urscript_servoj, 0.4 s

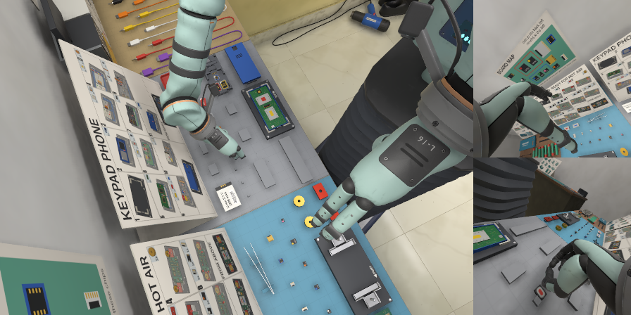R joints 79 54 -126 71 -24 61 61, 411 -277 32, -30 2 -95, 7 100 0, 0, tips 15 30 90, 15 48 92, 5 36 57. L joints 126 38 -87 90 120 -95 108, 471 -28 463, 0 0 -100, -100 0 0, 81, tips 13 10 103, 18 -89 104, 3 -90 105. Torso joints 354. Base. Camera 614 -52 799, -23 -25 -94, -71 70 -1
servoj([1.3790, 0.9502, -2.2061, 1.2437, -0.4127, 1.0685, 1.0642]) # right
rq_move(255) # right
set_thumb([0.015, 0.030, 0.090]) # right
set_index([0.015, 0.048, 0.092]) # right
set_middle([0.005, 0.036, 0.057]) # right
servoj([2.2038, 0.6665, -1.5186, 1.5775, 2.0912, -1.6537, 1.8926]) # left
rq_move(0) # left
set_thumb([0.013, 0.010, 0.103]) # left
set_index([0.018, -0.089, 0.104]) # left
set_middle([0.003, -0.090, 0.105]) # left
set_torso([0.354])
set_base([0.000, 0.000, 0.0000])

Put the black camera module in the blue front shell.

servoj([1.3841, 1.0761, -2.2253, 1.4191, -0.3947, 0.9489, 1.0945]) # right
set_thumb([0.015, 0.032, 0.089]) # right
set_index([0.015, 0.046, 0.091]) # right
set_middle([0.005, 0.036, 0.058]) # right
